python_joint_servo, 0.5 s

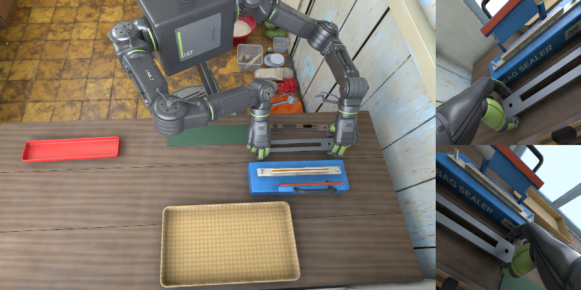R joints 94 3 -101 94 -120 96 -62, 480 41 22, 1 0 -100, 90 -44 1, 43, tips 15 16 124, 23 74 126, 6 74 125, -10 40 66, -21 39 59. L joints 60 48 -50 85 67 -67 2, 592 271 21, 1 0 -100, -90 44 -1, 42, tips 15 -16 124, 24 -73 126, 6 -74 125, -10 -40 65, -21 -40 59. Torso joints 233. Base. Camera 723 -276 869, -35 20 -92, 48 88 1
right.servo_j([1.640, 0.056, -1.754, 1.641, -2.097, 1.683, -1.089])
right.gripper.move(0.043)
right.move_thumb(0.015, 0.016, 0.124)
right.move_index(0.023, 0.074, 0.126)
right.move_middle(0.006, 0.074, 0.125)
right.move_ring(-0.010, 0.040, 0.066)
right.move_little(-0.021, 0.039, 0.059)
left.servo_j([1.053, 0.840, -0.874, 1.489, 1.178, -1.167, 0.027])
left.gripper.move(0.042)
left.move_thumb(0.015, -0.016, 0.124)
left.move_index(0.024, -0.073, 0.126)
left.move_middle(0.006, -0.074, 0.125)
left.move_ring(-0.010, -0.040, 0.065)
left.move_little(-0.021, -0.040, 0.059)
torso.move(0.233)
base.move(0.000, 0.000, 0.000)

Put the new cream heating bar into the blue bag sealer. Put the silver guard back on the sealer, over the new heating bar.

right.servo_j([1.733, 0.088, -1.683, 1.632, -2.017, 1.721, -1.171])
right.gripper.move(0.026)
right.move_thumb(0.016, 0.039, 0.120)
right.move_index(0.023, 0.063, 0.124)
right.move_middle(0.006, 0.063, 0.122)
right.move_ring(-0.010, 0.040, 0.060)
right.move_little(-0.021, 0.039, 0.054)
left.servo_j([1.189, 0.803, -0.882, 1.452, 1.211, -1.274, 0.040])
left.gripper.move(0.026)
left.move_thumb(0.017, -0.038, 0.120)
left.move_index(0.023, -0.061, 0.123)
left.move_middle(0.006, -0.063, 0.123)
left.move_ring(-0.010, -0.040, 0.060)
left.move_little(-0.021, -0.040, 0.054)
torso.move(0.235)
